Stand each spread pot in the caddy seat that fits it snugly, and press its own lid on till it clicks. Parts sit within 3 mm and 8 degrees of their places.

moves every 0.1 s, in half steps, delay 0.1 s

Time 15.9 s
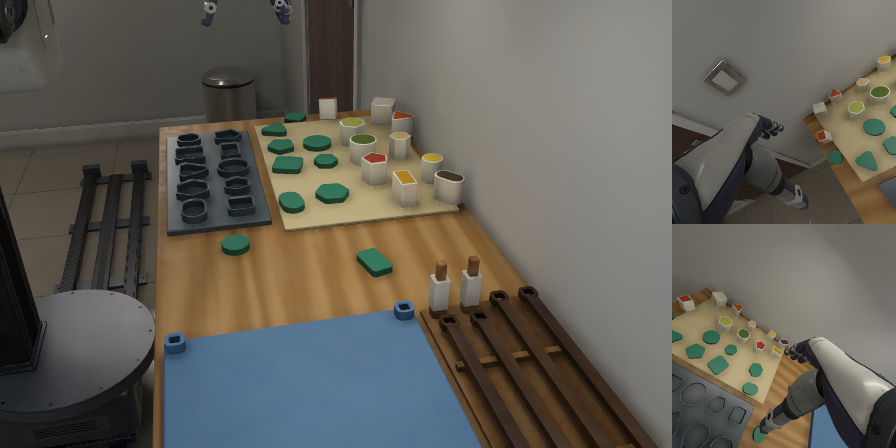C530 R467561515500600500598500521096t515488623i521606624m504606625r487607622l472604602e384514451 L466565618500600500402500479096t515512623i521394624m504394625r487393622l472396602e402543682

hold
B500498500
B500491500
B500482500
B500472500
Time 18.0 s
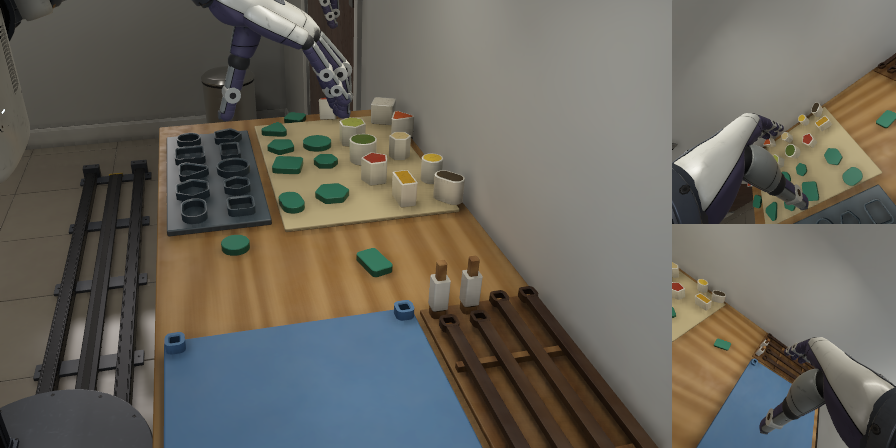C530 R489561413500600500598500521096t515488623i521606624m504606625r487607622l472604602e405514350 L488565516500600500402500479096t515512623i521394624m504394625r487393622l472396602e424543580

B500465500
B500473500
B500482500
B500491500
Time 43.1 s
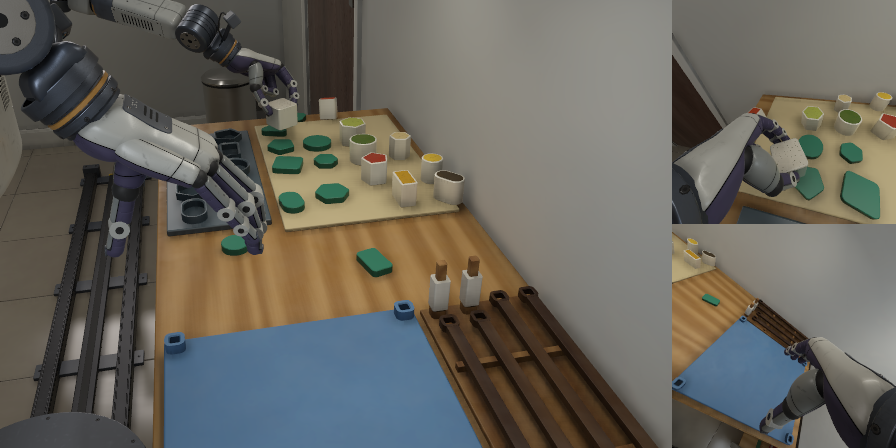C530 R468576375500600500598500521096t515488623i521606624m504606625r487607622l472604602e376536324 L471622578535584458423501436044t514483624i524424625m506424625r490458556l478458551e358565601

L396500449500536500500
L394500449500536500500
L395500447500536502500e422464481
L400500450498534502500
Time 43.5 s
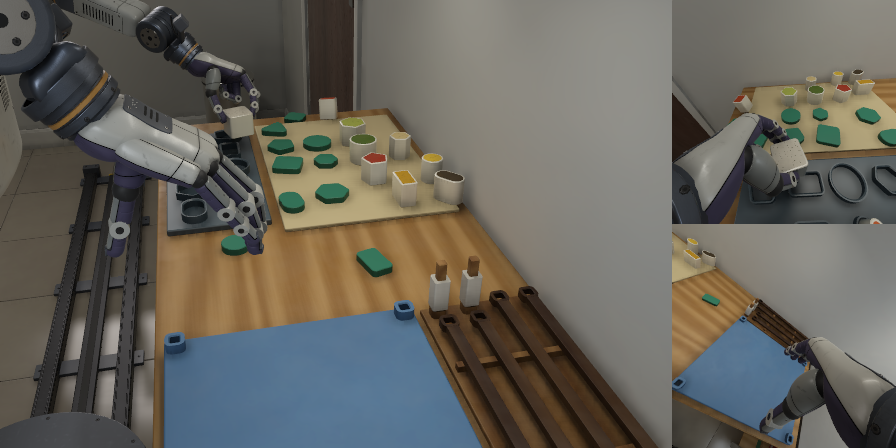C530 R468576375500600500598500521096t515488623i521606624m504606625r487607622l472604602e376536324 L450622567524584452410501457044t514483624i524424625m506424625r490458556l478458551e342558598

L408500452498534500500
L422506461498530500500
L443510471500520500500
L465514482500510500500
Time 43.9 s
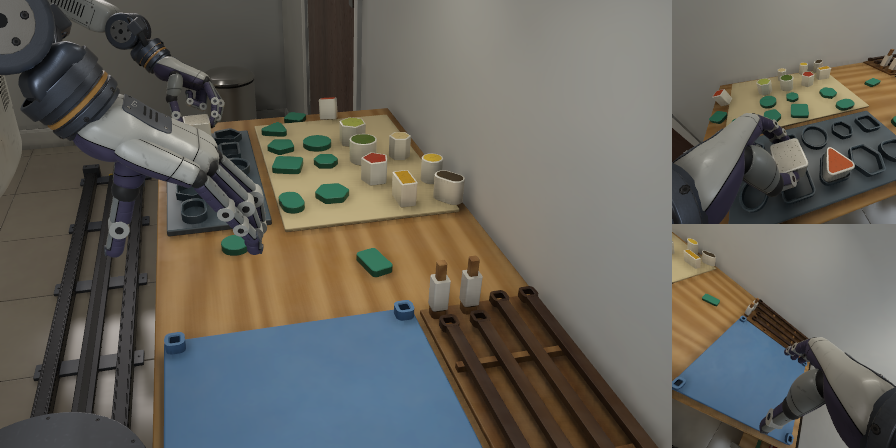C530 R468576375500600500598500521096t515488623i521606624m504606625r487607622l472604602e376536324 L432623558513584447403500477044t514483624i524424625m506424625r490458556l478458551e328550593

L484514490
L495510497
hold
L500502500
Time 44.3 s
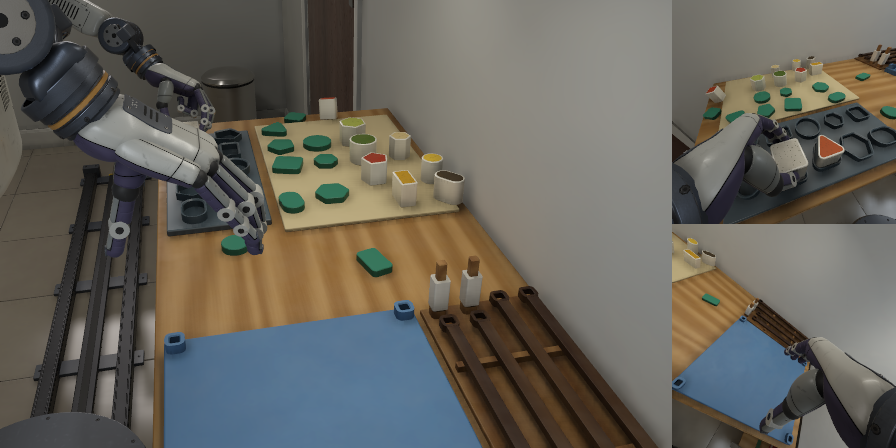C530 R468576375500600500598500521096t515488623i521606624m504606625r487607622l472604602e376536324 L429626556512584447402500479044t514483624i524424625m506424625r490458556l478458551e327550593

hold
Lt506457484r500499500
hold
hold
L500502500498502502500
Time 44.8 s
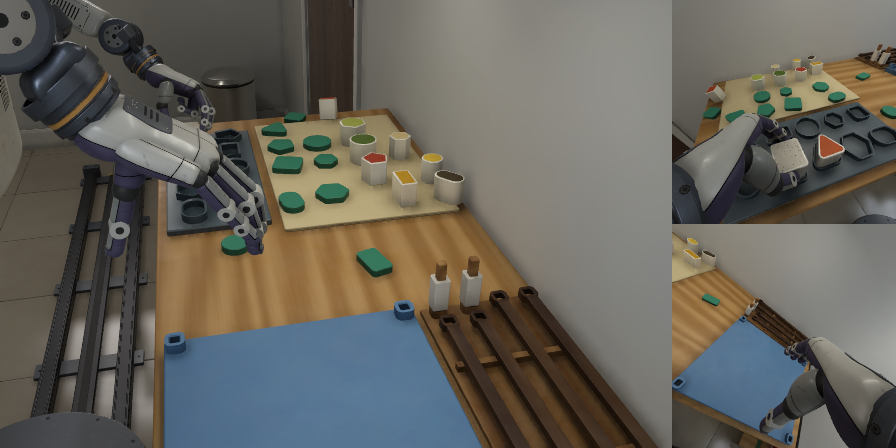C530 R468576375500600500598500521096t515488623i521606624m504606625r487607622l472604602e376536324 L429626556512584447402500479044t515483624i524424625m506424625r490457556l478458551e327550593

L500504498
L502508498
L500512498
L500516500
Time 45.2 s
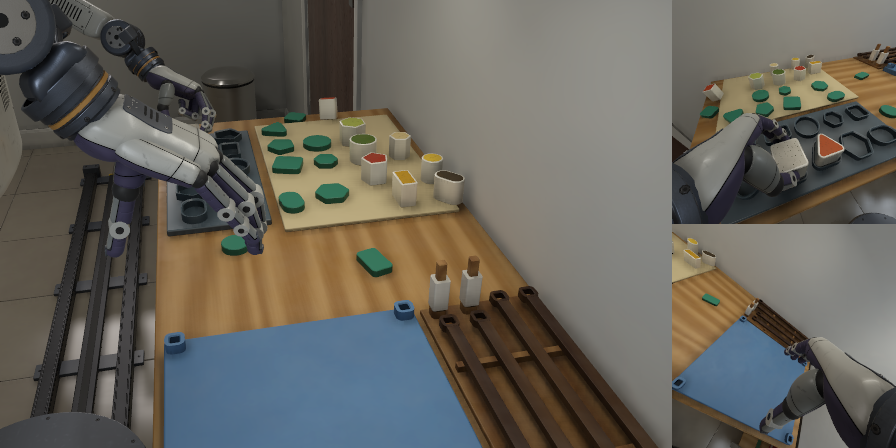C530 R468576375500600500598500521096t515488623i521606624m504606625r487607622l472604602e376536324 L429627556511583446402499480044t515483624i524424625m506424625r490457556l478458551e328551594

L500518500
L500518502
L500516500
L500510500
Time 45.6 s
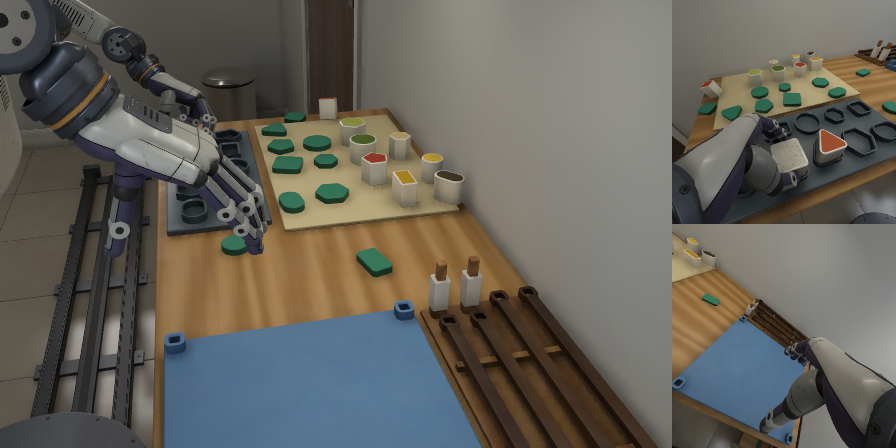C530 R468576375500600500598500521096t515488623i521606624m504606625r487607622l472604602e376536324 L429631556511584446402499480044t515483624i524424625m506424625r490457556l478458551e330551594

hold
hold
Lt502477495i499511498m500511497
Lt500501500i500501500m500501500
Lt500502500i500498500m500498500
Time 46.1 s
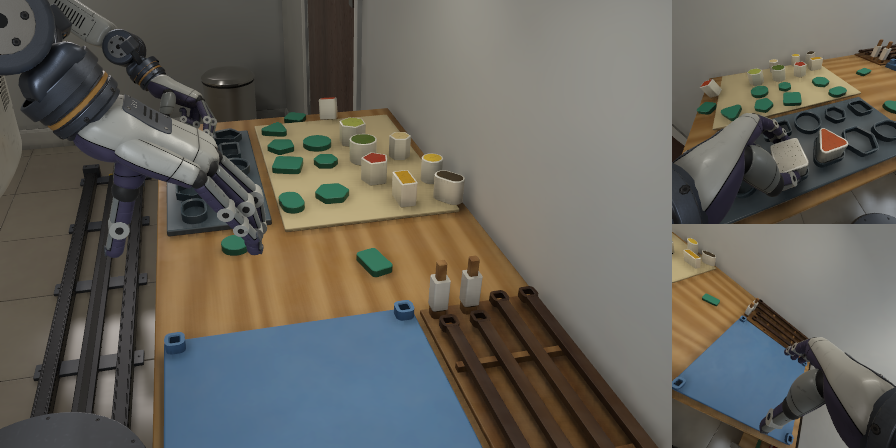C530 R468576375500600500598500521096t515488623i521606624m504606625r487607622l472604602e376536324 L430631556511584446402500480044t516483624i524424625m507424625r490457556l478458551e330552595

Lt500504500i500496500m500496500
Lt500509499i500491500m500491500r500501502l500501501
Lt500507500i500492500m500492500r500500504l500500503
Lt500503500i500498500m500497500r500502506l500501503
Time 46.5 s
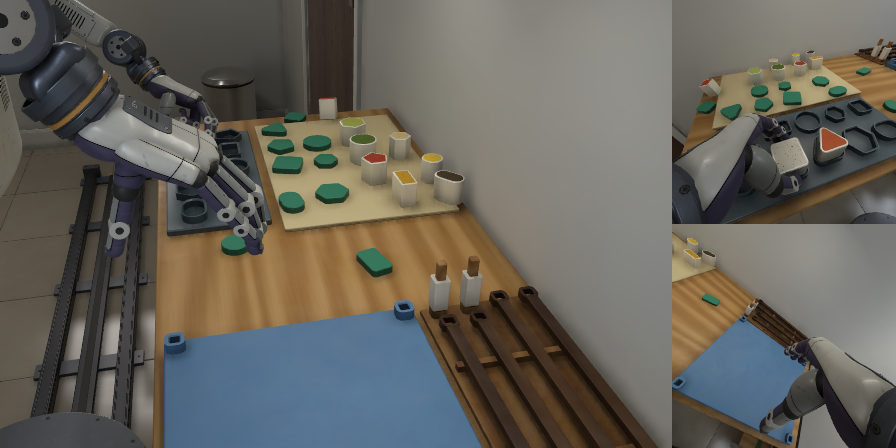C530 R468576375500600500598500521096t515488623i521606624m504606625r487607622l472604602e376536324 L429631556511584446402499480061t516492624i524416625m507416625r490458558l478459552e331552595

Lt500498500m500501500r500501503l501503504
L500492500r500500502l501502504
L500480500r500500502l500500503
L512464503l500499503
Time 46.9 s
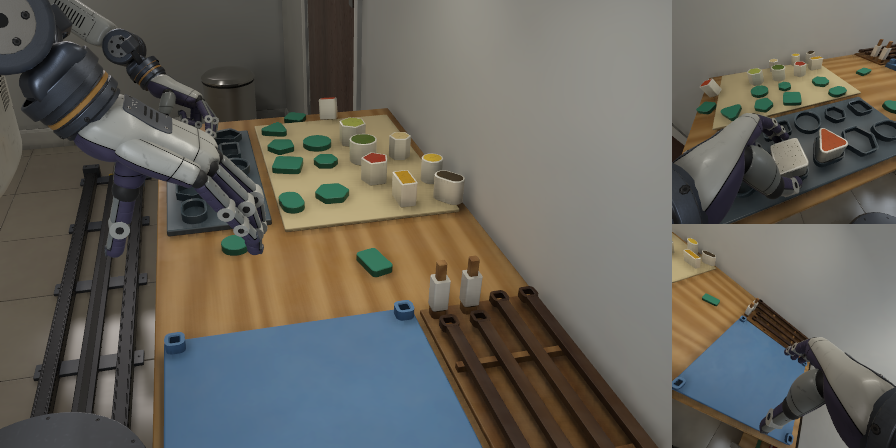C530 R468576375500600500598500521096t515488623i521606624m504606625r487607622l472604602e376536324 L429630556511584446402499480059t516490624i524417625m507416625r490458562l479461557e330552595

L533454507r500500502l500500502
L564456516506500501500t499503500i500496500m500497500r500500502
L593472522514500503500
L611488524518498504500m500497500r500501501
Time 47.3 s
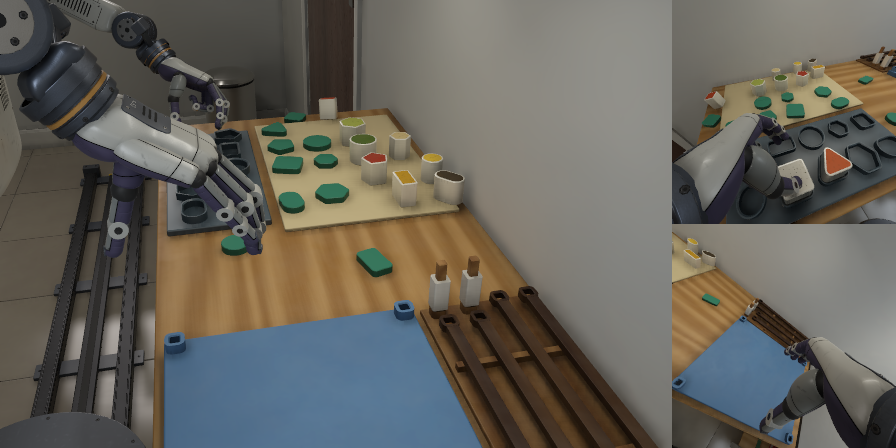C530 R468576375500600500598500521096t515488623i521606624m504606625r487607622l472604602e376536324 L440622559510586450402499480063t515492624i524414625m507415625r490459565l478461559e336554597

L617496525518498504500t500501500r500501501
L619498527516498501500
L617498527516500501500
L617500527516500501500e610538501
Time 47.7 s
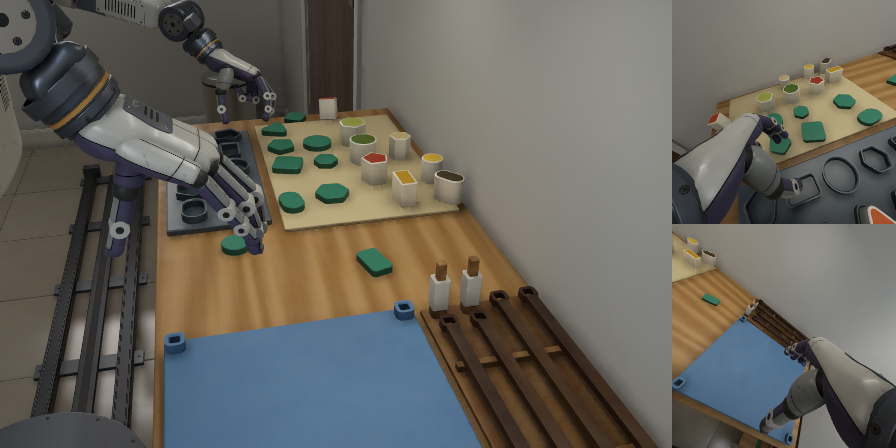C530 R468576375500600500598500521096t515488623i521606624m504606625r487607622l472604602e376536324 L461622564508590458402499479065t515493624i524413625m507413625r490460566l478461559e351562600

L619500527516498503500e614528494
L617500527516498501500e609524486
L617502525516498501500e611520479
L615506527516500501500
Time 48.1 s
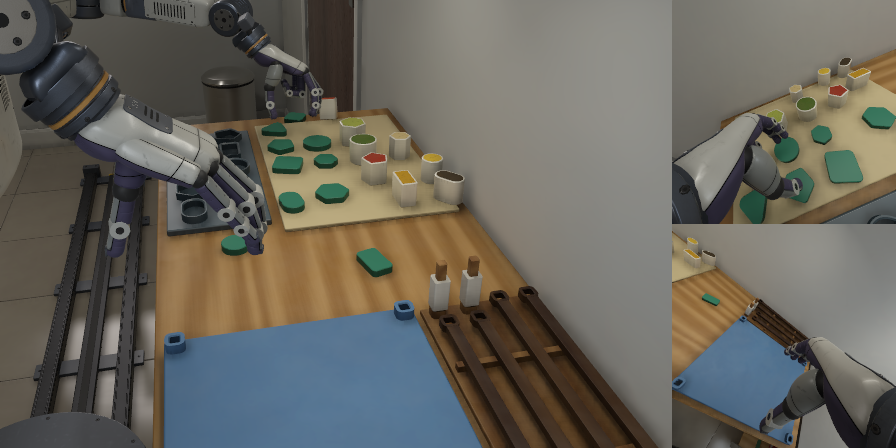C530 R468576375500600500598500521096t515488623i521606624m504606625r487607622l472604602e376536324 L487622571507595468402499478065t515493624i524413625m507413625r490460566l478461559e379570598

L613508526516500501500
L599510523514500501500
L580510517512498501500
L554508514510498500500
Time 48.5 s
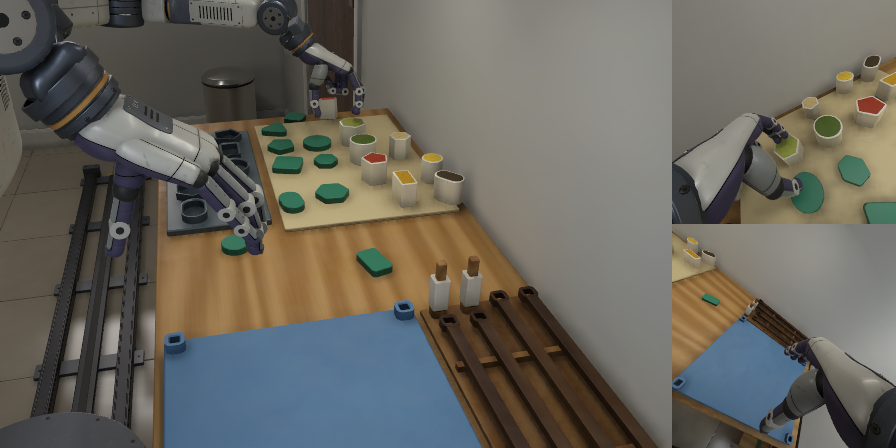C530 R468576375500600500598500521096t515488623i521606624m504606625r487607622l472604602e376536324 L507623575505597477402500478065t515493624i524413625m507413625r490460566l478461559e398573591

L533506509
L517502506
L505500503502500500500
hold
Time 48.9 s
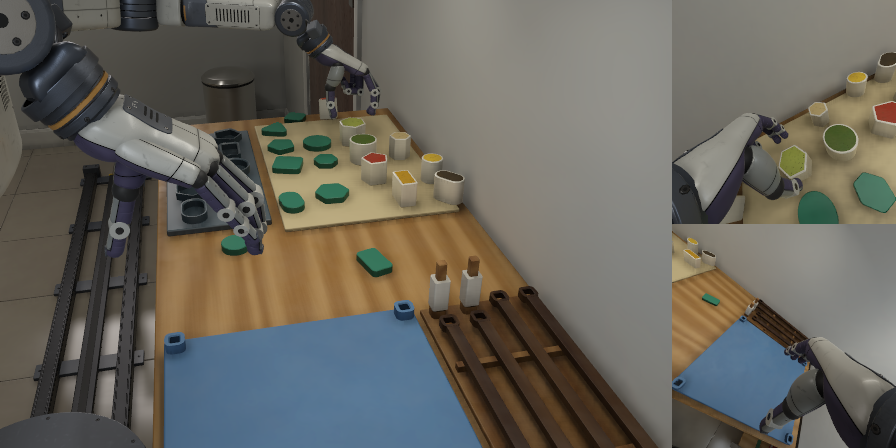C530 R468576375500600500598500521096t515488623i521606624m504606625r487607622l472604602e376536324 L511624577505598480402500478065t515493624i524413625m507413625r490460566l478461559e403573589

hold
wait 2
L500512498
L500522498
L500532498
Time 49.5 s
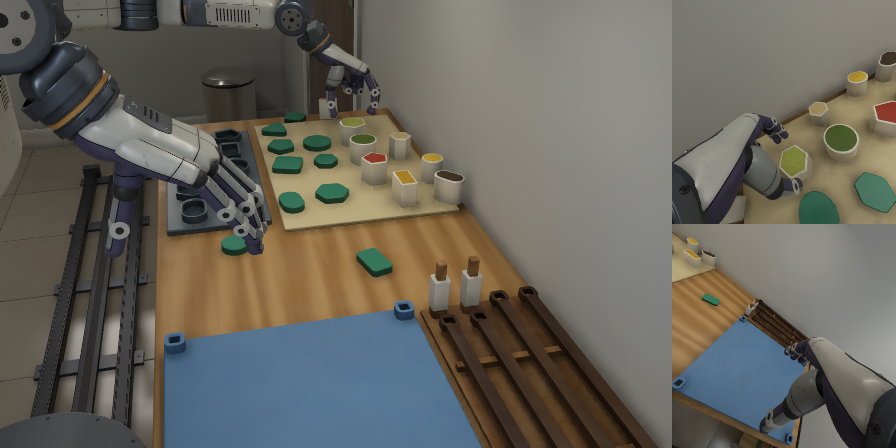C530 R468576375500600500598500521096t515488623i521606624m504606625r487607622l472604602e376536324 L511625577504598480402500478065t515493624i524413625m507413625r490460566l478461559e403574588

L500534500t500495500i500505500m500505500
L498528498
L498518498t500498500i500501500m500501500
Lt500492500i500503500m500503499r500500499
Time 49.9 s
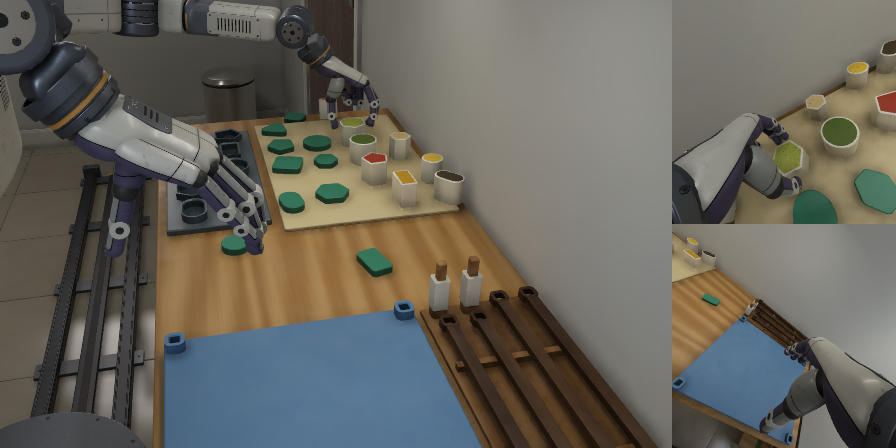C530 R468576375500600500598500521096t515488623i521606624m504606625r487607622l472604602e376536324 L511631576504598480402500478057t515489624i524417625m507417625r490460566l478461559e403576588

Lt500499500i500501500m500501500r500500501
hold
Lr500500501
hold
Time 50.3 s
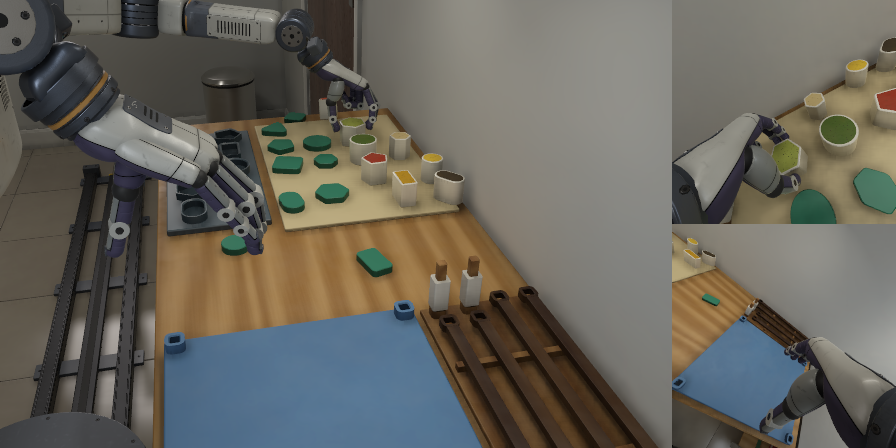C530 R468576375500600500598500521096t515488623i521606624m504606625r487607622l472604602e376536324 L511632576505598480402500478055t515488624i524418625m507418625r490460566l478461559e403577588

hold
Lt500495500i500505500m500505500
hold
Lt500495500i500505500m500505500
Lt500501500i500501500m500501500
Lt501485498i499507499m500507498r500500498l501500499
Lt502469492i498515497m499515495r500500497l501500497
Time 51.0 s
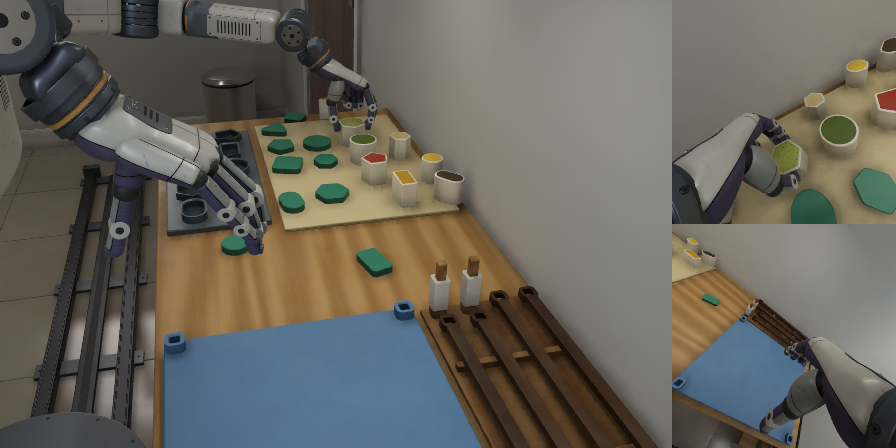C530 R468576375500600500598500521096t515488623i521606624m504606625r487607622l472604602e376536324 L511632576505598480402500478048t515485624i524422626m507422626r490460566l478461559e403576588

Lt504457486i498521495m499520493
Lt504459486r500500497
L500492500t504459485i498523494m499522493r500500497l501500498
L500480500r500500497l501499498e499484504
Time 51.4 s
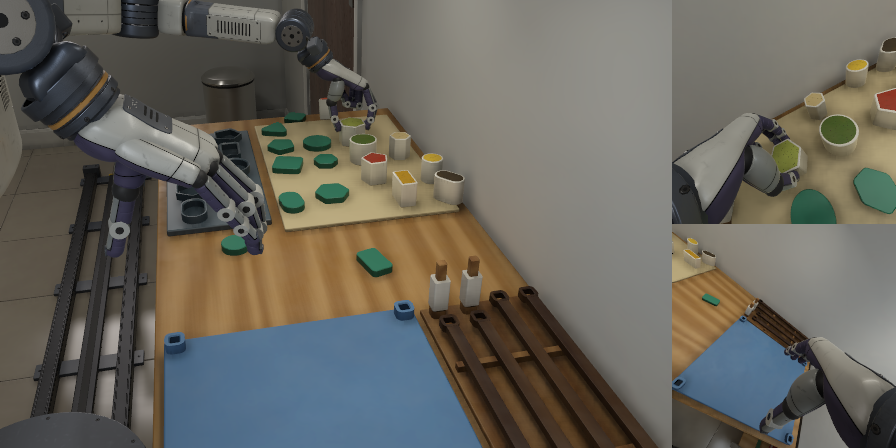C530 R468576375500600500598500521096t515488623i521606624m504606625r487607622l472604602e376536324 L511631576504598480402500478044t515482624i523423625m506423625r490460562l479461556e403576588

L491462494500504498500r500500497l500499498
L474448480500512498500i499523495r500500497l500500498
L448452458500522500500l500500498
L427472441500530500500r500499497l500499498
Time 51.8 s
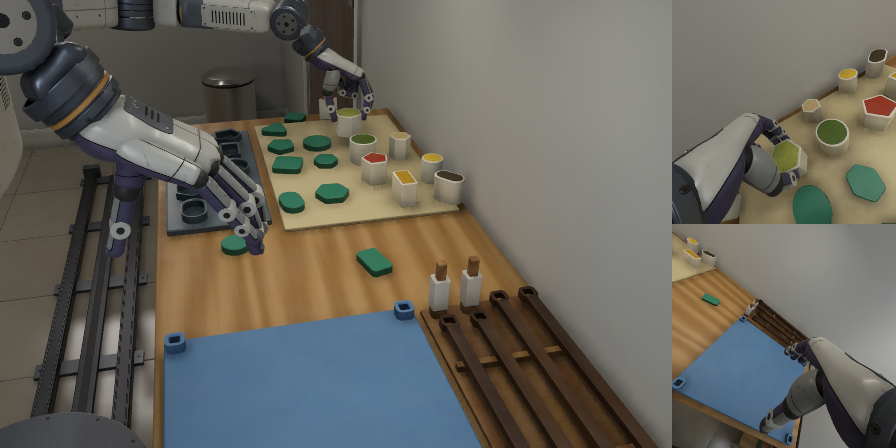C530 R468576375500600500598500521096t515488623i521606624m504606625r487607622l472604602e376536324 L506623572504598480401501485044t515482624i524423625m506423625r491460559l479460553e399572591

L413490430500536500500
L405500427498540502500
L404500424498540502500m500521493r499499499l500499499
L404500424500540502500e445490519
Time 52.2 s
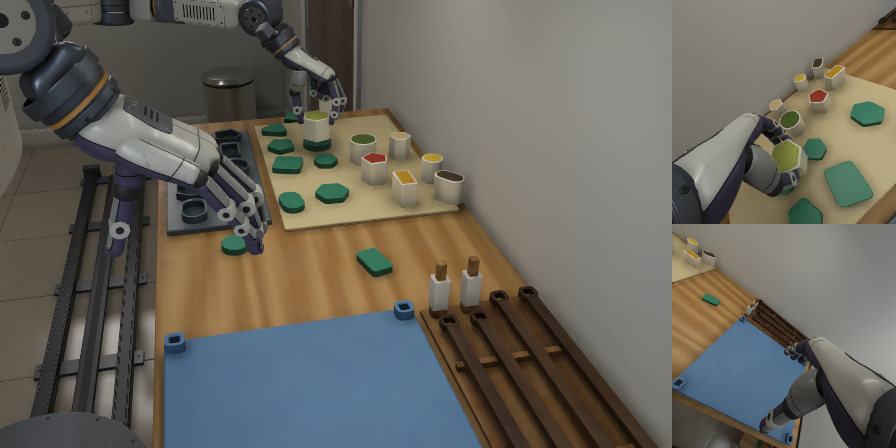C530 R468576375500600500598500521096t515488623i521606624m504606625r487607622l472604602e376536324 L488622558498598480401501510044t515482624i524424625m506423625r490459557l479459552e386572596

L404500424500540502500e454486515
L408500425500540502500r500498499
L408500425498540500500
L406500425498540500500
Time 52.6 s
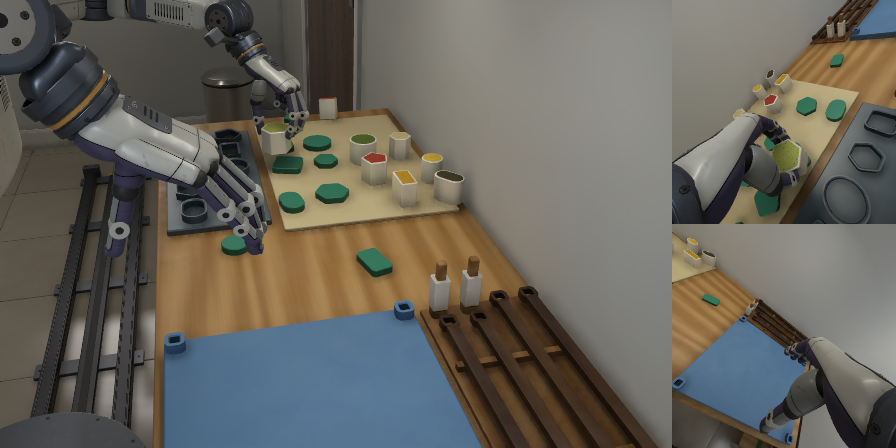C530 R468576375500600500598500521096t515488623i521606624m504606625r487607622l472604602e376536324 L472622545493598481406500533044t515482624i524424625m507423625r490457556l478458551e379570598

L404500424498540502500
L406500425500540502500
L406500425500540502500
L408500425500540502500
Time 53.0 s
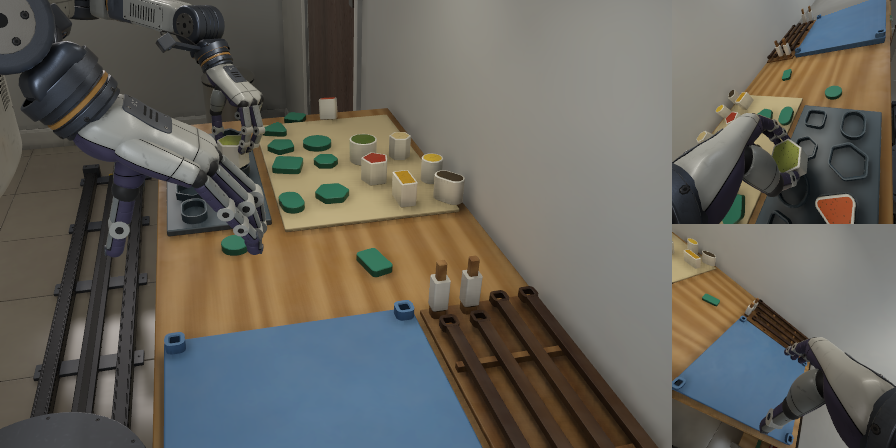C530 R468576375500600500598500521096t515488623i521606624m504606625r487607622l472604602e376536324 L451622528488598484420500560044t515482624i524424625m507423625r490457556l478458551e372569600

L422504436500534502500
L442508455500524500500
L465514472500514500500
L484516486
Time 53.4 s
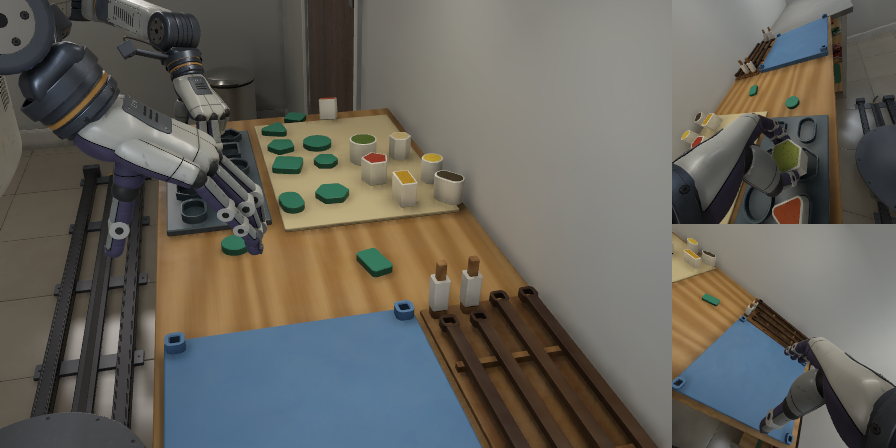C530 R468576375500600500598500521096t515488623i521606624m504606625r487607622l472604602e376536324 L438624518485598487432500574044t515482624i524424625m507423625r490457556l478458551e370570600

L497512495498502502500
L500506500
hold
hold
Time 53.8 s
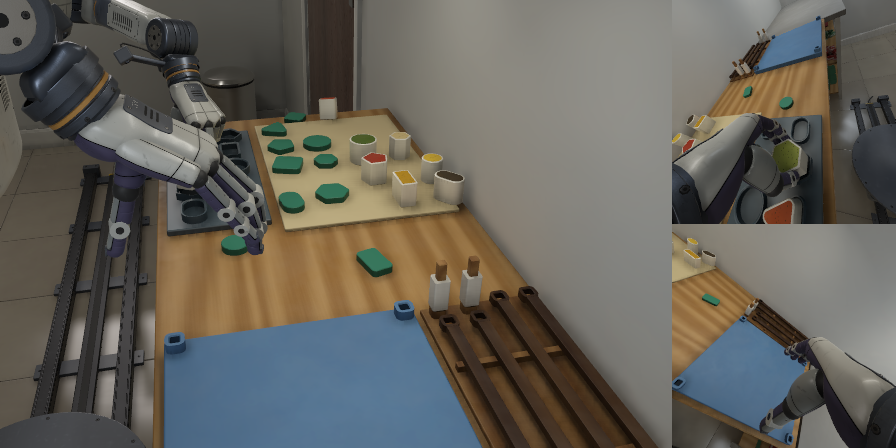C530 R468576375500600500598500521096t515488623i521606624m504606625r487607622l472604602e376536324 L437625518485598486433500574044t515482624i524424625m507423625r490457556l478458551e371571600

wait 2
L502502500
L502506500502498502500
L502510500
L502514500
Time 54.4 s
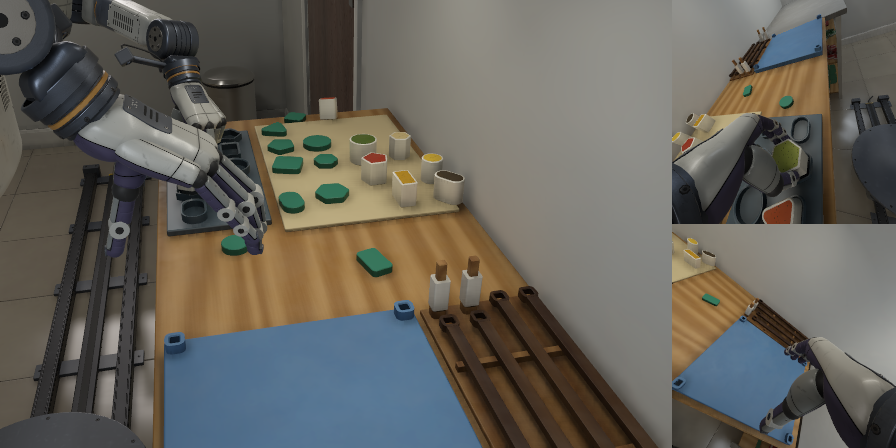C530 R468576375500600500598500521096t515488623i521606624m504606625r487607622l472604602e376536324 L438626518484598486432499574044t515482624i524424625m507423625r490457556l478458551e371571599

L500516500
L498518500e502498500
L500518500
L502516500
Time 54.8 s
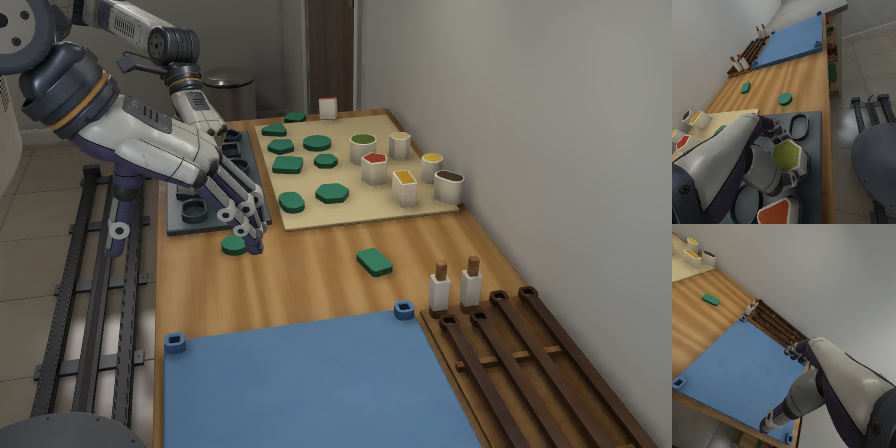C530 R468576375500600500598500521096t515488623i521606624m504606625r487607622l472604602e376536324 L438630518484598486432499574044t515482624i524424625m507423625r490457556l478458551e372572599

hold
hold
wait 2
L500506500t502478495i498511498m499511497
Lt500499500i500500501m500501500
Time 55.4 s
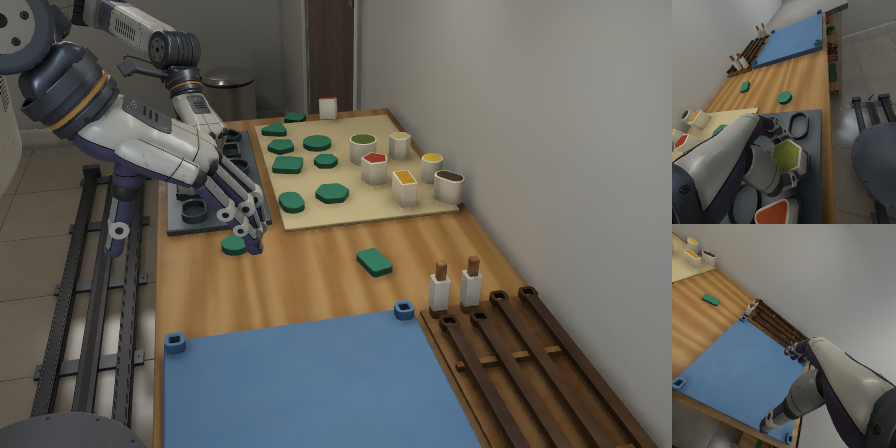C530 R468576375500600500598500521096t515488623i521606624m504606625r487607622l472604602e376536324 L438631518484598486432499574044t515483624i524424625m507424625r490457556l478458551e372572599

Lt500502500i500498500m500498500
Lt500503500i501496500m500496500
Lt500509499i500492499m500491500r500501502l500501501
Lt500508500r500504503l501503503
Lt500504500i499498500m500498500r500501505l500501504
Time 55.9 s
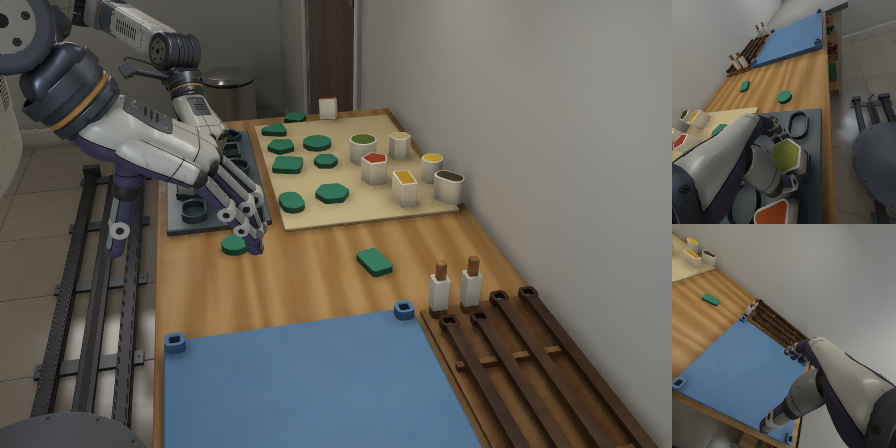C530 R468576375500600500598500521096t515488623i521606624m504606625r487607622l472604602e376536324 L438631518484598486432499574054t515487624i525419626m507419625r490457556l478458551e372572599

Lt500499500r500501504l500501503
L500492500t500497500r500499505l500499504
L500480500r500501505l501501504
L512464503l501501504
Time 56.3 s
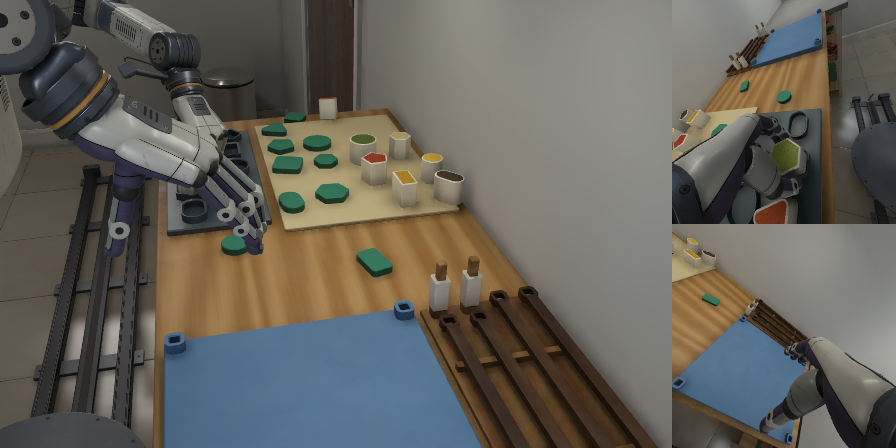C530 R468576375500600500598500521096t515488623i521606624m504606625r487607622l472604602e376536324 L438631518484598486432499574059t515491624i524417626m507416625r490459562l478460556e372572599

L534454505r500500502
L565458510502498498500i500499500r500500501
L593476516505496495500
L613490518508494493500
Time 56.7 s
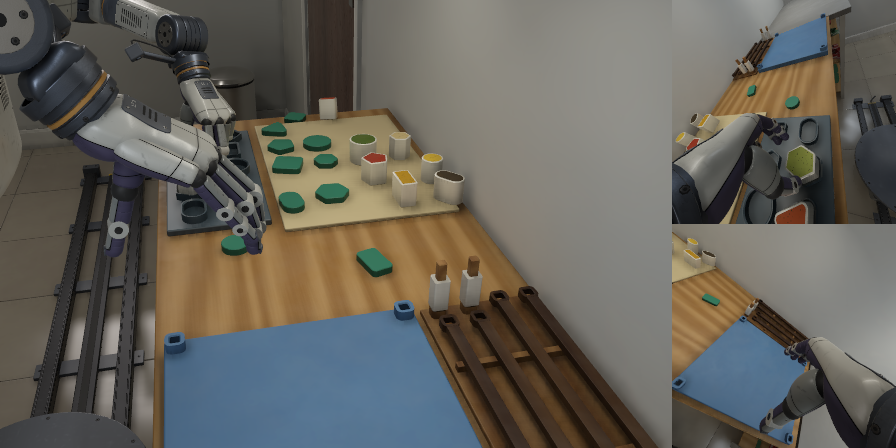C530 R468576375500600500598500521096t515488623i521606624m504606625r487607622l472604602e376536324 L444623519484598487432499573058t515490624i524417626m507417625r490460566l479461559e376571599

L617496519508492491500e574508477
L619498519506492491500e575504473
L615500518506494493500
L617500519506494493500
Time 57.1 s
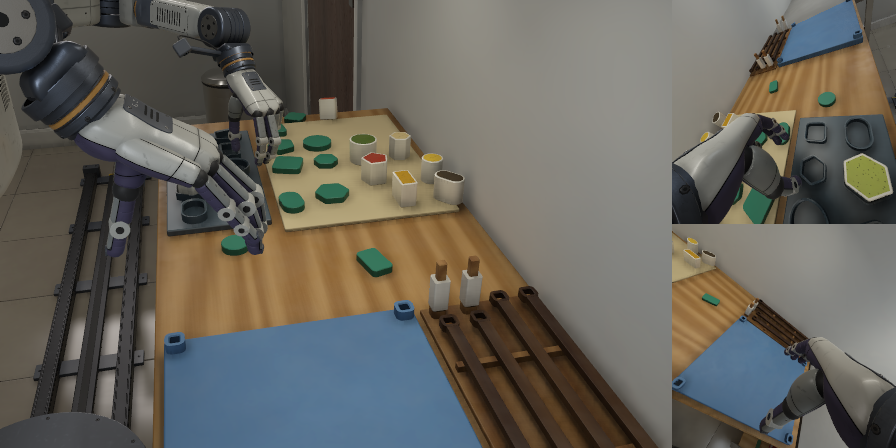C530 R468576375500600500598500521096t515488623i521606624m504606625r487607622l472604602e376536324 L470622523490599491428499570058t515490624i524416626m507417625r490460566l479461559e394573593

L619500519508494491500
L618502521508492491500
L617504519508492491500e571500454
L615506518508492493500e572498448
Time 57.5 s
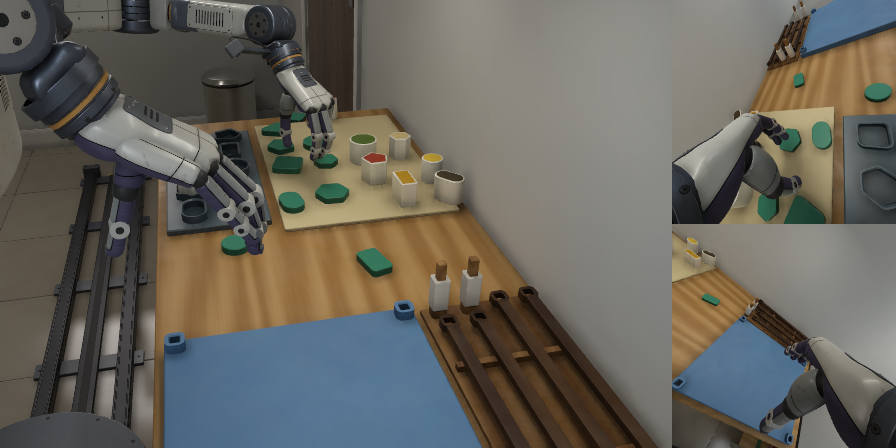C530 R468576375500600500598500521096t515488623i521606624m504606625r487607622l472604602e376536324 L490622527494600494426499567058t515490624i524416626m507417625r490460566l479461559e405575587

L613508518506494493500e569500443
L601510517506494493500
L581510515506496493500
L555506510
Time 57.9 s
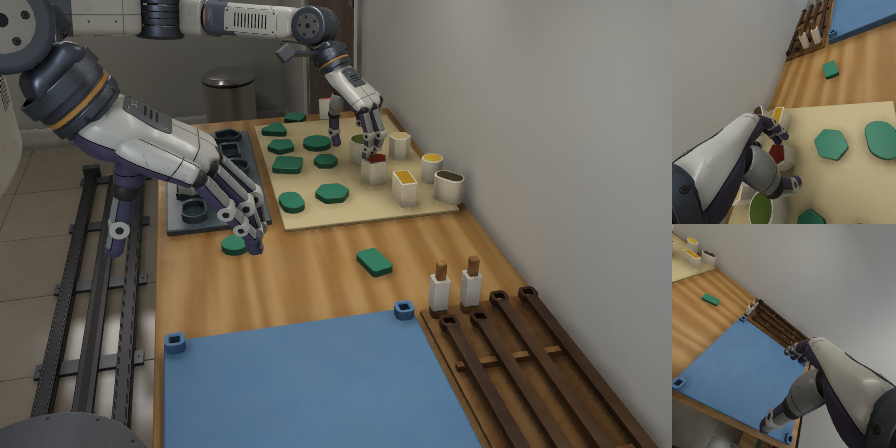C530 R468576375500600500598500521096t515488623i521606624m504606625r487607622l472604602e376536324 L514624531498600498423499563058t515490624i524416626m507417625r490460566l479461559e422575574

L533504507503498497500
L516502503
hold
L502500500
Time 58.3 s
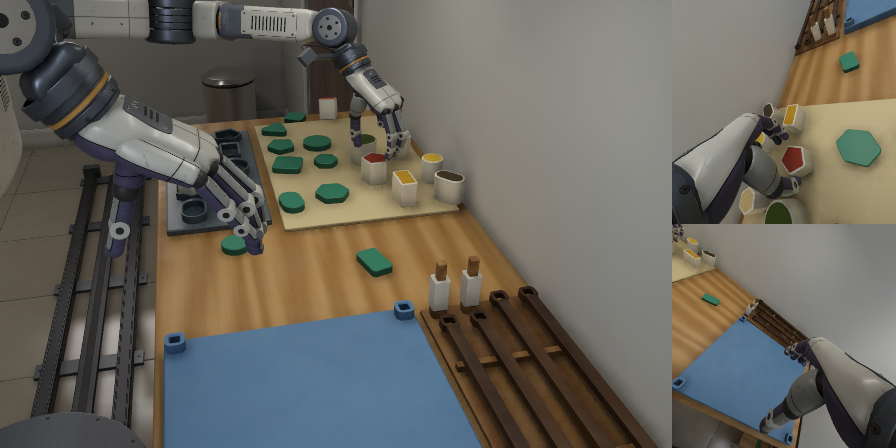C530 R468576375500600500598500521096t515488623i521606624m504606625r487607622l472604602e376536324 L520624532499600500422500562058t515490624i524416626m507417625r490460566l479461559e425575570

hold
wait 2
L500510500
L500520500500500498500
L500528498
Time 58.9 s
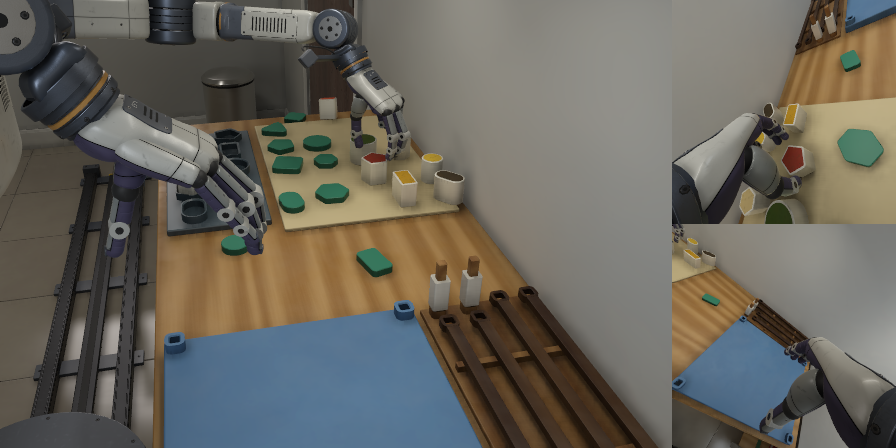C530 R468576375500600500598500521096t515488623i521606624m504606625r487607622l472604602e376536324 L521626532500600500422500562058t515490624i524416626m507417625r490460566l479461559e425576570

L500530498t500495500i500505500m500505500
L500526498
L500516498t500499500i500500499m499500500
L500506500t500492500i500503500m499503500r500500499l500500499
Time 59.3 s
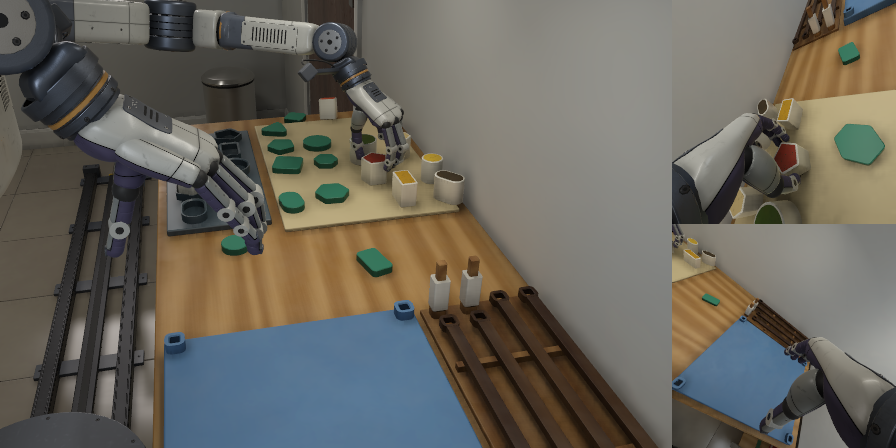C530 R468576375500600500598500521096t515488623i521606624m504606625r487607622l472604602e376536324 L521631532501600500422500562050t515486624i524420626m507421625r490460566l479461559e425578570

L500502500t500501500i500501500m499500500r499500500l500499500
Lt500495500i500504500m500504500r500500499
Lt500502500i500501500m501500500r500500501l500500501
Li500499500
Li500499500m500499500
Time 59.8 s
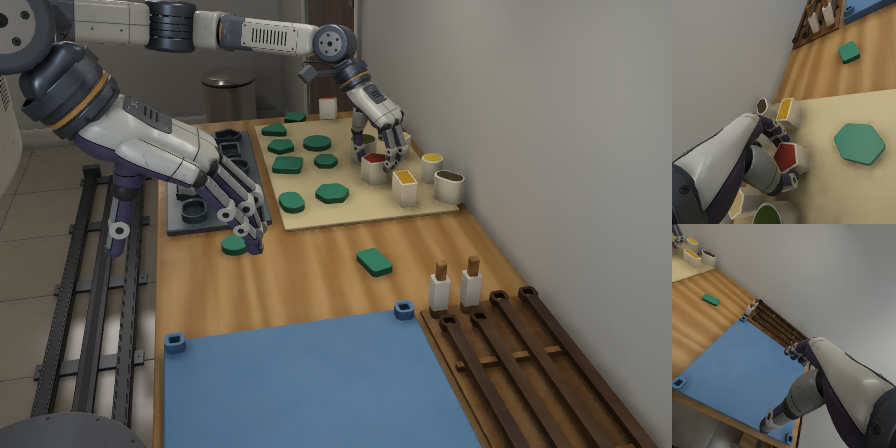C530 R468576375500600500598500521096t515488623i521606624m504606625r487607622l472604602e376536324 L521631532501600500422500562048t515484624i524421625m507422625r490460566l479461560e425579569

hold
Lt500501500
hold
Lt500495500i500505500m500505500
hold
Li500505500m500505500
Lt500500501i500501500m500501500
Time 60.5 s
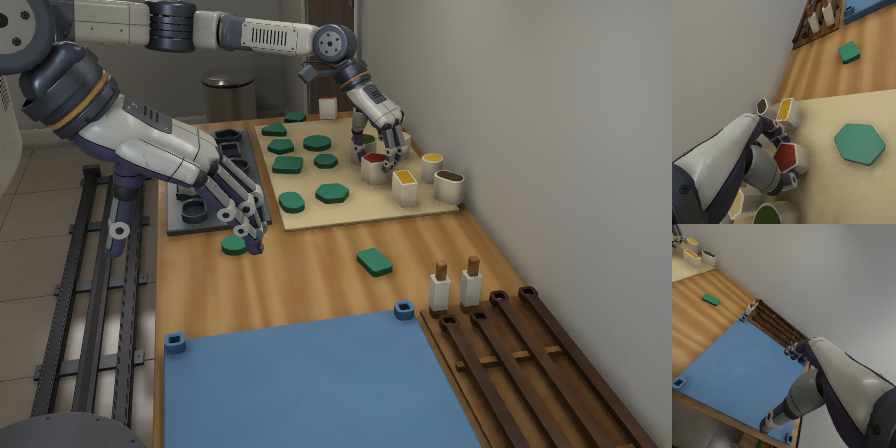C530 R468576375500600500598500521096t515488623i521606624m504606625r487607622l472604602e376536324 L521631532501600500422501562042t515482625i524425625m506425625r490460566l479461560e425579569

Lt501485497i499507499m500507498r500500498l500500498
Lt503468491i498515497m500514495r500500497l501500497
Lt504458484i498520495m499519493
Lt504461485i498521494m499519493r500500497l501499497
L500494500t504460484i497523493m500522492r500500497
L500480500l500500498
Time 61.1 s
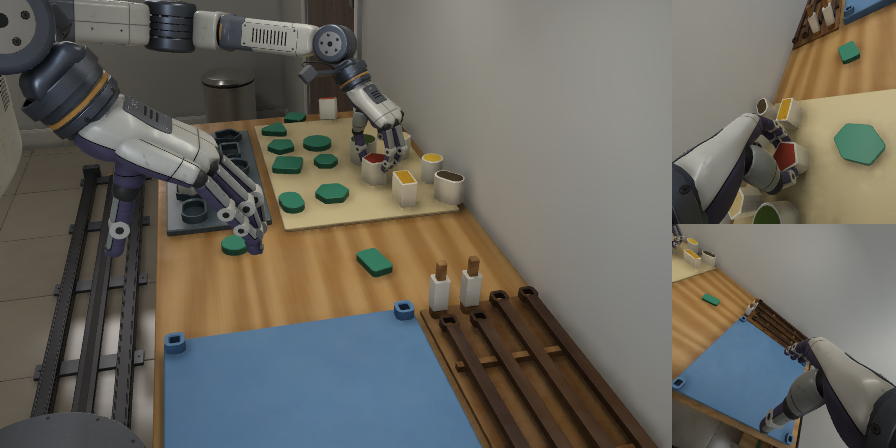C530 R468576375500600500598500521096t515488623i521606624m504606625r487607622l472604602e376536324 L521631532501600500422500562037t515478624i524426625m505426625r490460562l479460556e425579569

L493464505500498500500r500500497l500500498
L477452513500494500500e479472532
L453456529500488500500i497523494r500499497l500499498e458468554
L431470545500476500500e432476571
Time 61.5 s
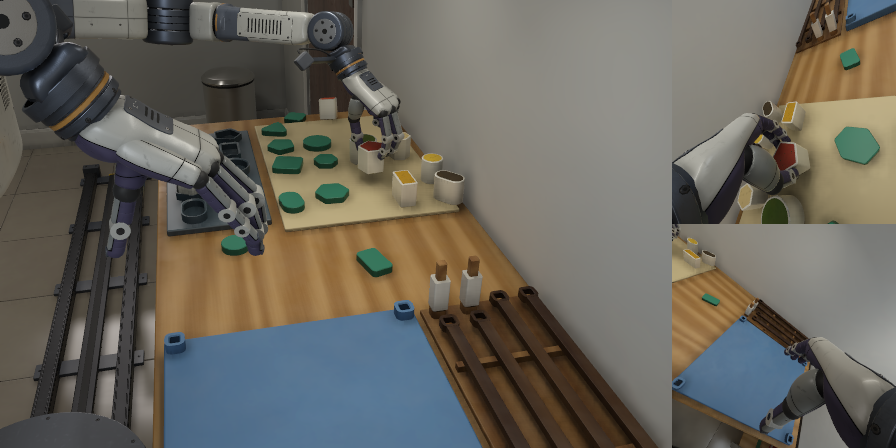C530 R468576375500600500598500521096t515488623i521606624m504606625r487607622l472604602e376536324 L517623534501600500419500559037t515479624i524426625m506427625r490460559l479460554e420574575

L413486555500468500500r500499498l500499498
L403494561500466500500
L399500562500466502500
L399500562500466502500r499499499l500499499
